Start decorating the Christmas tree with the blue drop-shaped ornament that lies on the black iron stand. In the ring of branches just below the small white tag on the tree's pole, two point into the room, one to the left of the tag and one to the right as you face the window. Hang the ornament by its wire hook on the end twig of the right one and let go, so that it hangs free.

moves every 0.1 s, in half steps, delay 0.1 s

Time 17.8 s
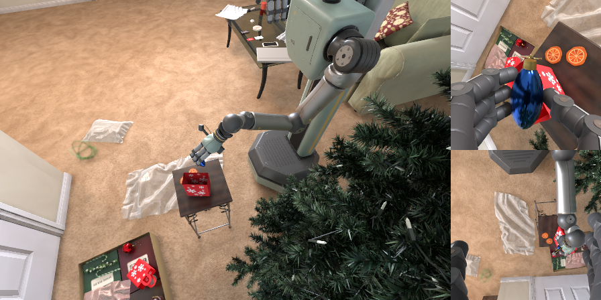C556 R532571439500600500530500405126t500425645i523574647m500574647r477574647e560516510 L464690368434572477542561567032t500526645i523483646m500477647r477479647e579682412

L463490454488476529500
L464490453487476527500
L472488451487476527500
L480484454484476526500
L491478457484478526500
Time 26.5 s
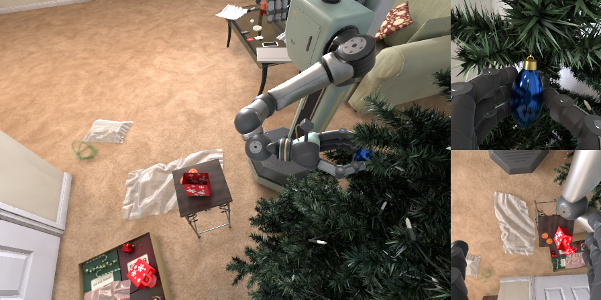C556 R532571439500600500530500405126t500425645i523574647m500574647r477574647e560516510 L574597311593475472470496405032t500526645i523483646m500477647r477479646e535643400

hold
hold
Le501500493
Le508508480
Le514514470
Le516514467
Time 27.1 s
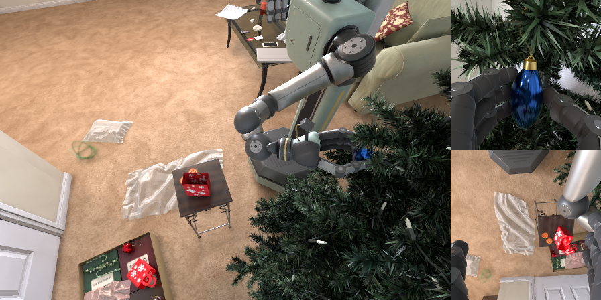C556 R532571439500600500530500405126t500425645i523574647m500574647r477574647e560516510 L574597312593475472470496405032t500527645i523483646m500477647r477479647e536644398

L502498504t500493498i500504499m500504499r500504499e514510470
Lt500498500i500501500m500501500r500501500e506504486
L504496503t500501500i500499500m500499500r500499500
hold
Lt500501500i500499500m500499500r500499500
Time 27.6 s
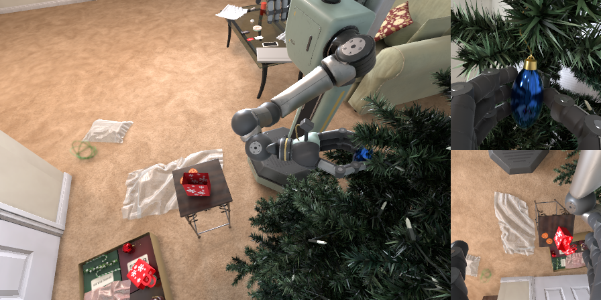C556 R532571439500600500530500405126t500425645i523574647m500574647r477574647e560516510 L574597312592475472470497405034t500528645i523482647m500476647r477478647e539648393

Li500499500m500499500r500499500
L498500505t500503500i500496500m500497500r500496500
L481502512t500508500i500490500m500493500r500491500
L464506521t500510500i500485500m500490500r500489500
L449512529499504498500t500509500i500486500m500491500r500490500
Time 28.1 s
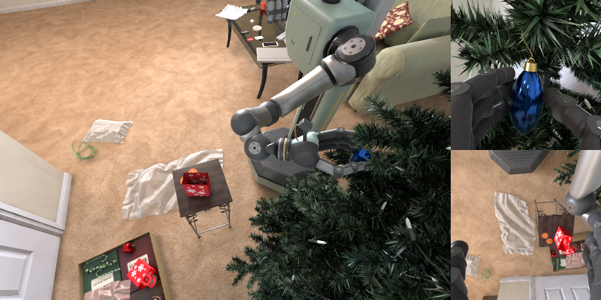C556 R532571439500600500530500405126t500425645i523574647m500574647r477574647e560516510 L572598312593475472470497405040t500531645i523478647m500473647r477474647e538646394

L448516534497512495500t500505500
L458516536495520491500t500501500
L470518534494528489500
L476518533494532489500
L478516532494530488500
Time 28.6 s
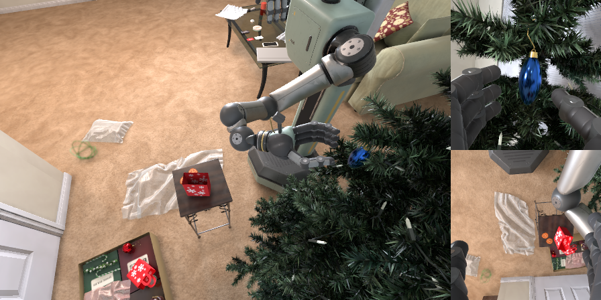C556 R532571439500600500530500405126t500425645i523574647m500574647r477574647e560516510 L560602320586468459456496410056t500538645i523464647m500465647r477465647e540653406

L476516533494530488500
L478516532495530487500e566560531
L481514528496526488500e566554511
L483514524494524489500e559546501
L487510518496518493500e545532504
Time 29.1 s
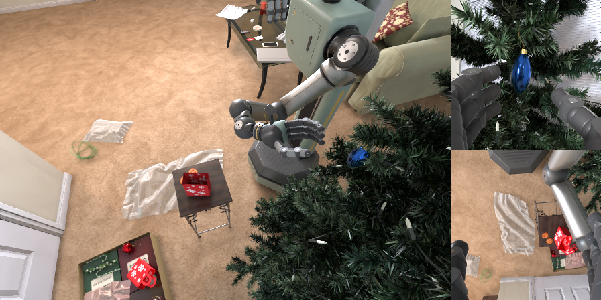C556 R532571439500600500530500405126t500425645i523574647m500574647r477574647e560516510 L553607328567457439432499427056t500538645i523464647m500464647r477464647e558671416

L491506514497514495500
L496502509
L500500504
hold
hold
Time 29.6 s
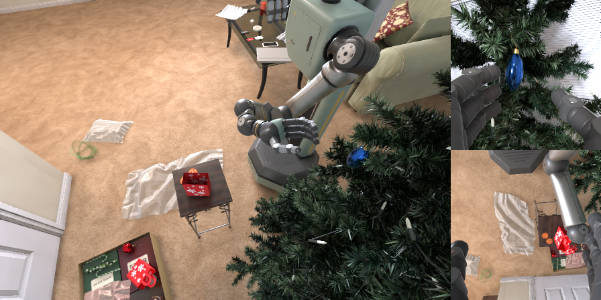C556 R532571439500600500530500405126t500425645i523574647m500574647r477574647e560516510 L550609330558453433425500434056t500538645i523464647m500464647r477464647e565676417

hold
hold
L503498501
hold
hold
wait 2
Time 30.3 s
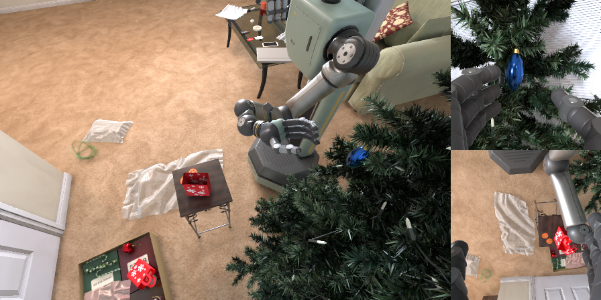C556 R532571439500600500530500405126t500425645i523574647m500574647r477574647e560516510 L550609330558453433425500434056t500538645i523464647m500464647r477464647e565676417

hold
hold
hold
hold
hold
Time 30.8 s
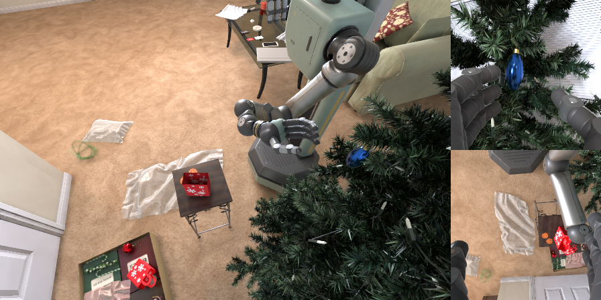C556 R532571439500600500530500405126t500425645i523574647m500574647r477574647e560516510 L550609330558453433425500434056t500538645i523464647m500464647r477464647e565676417

done
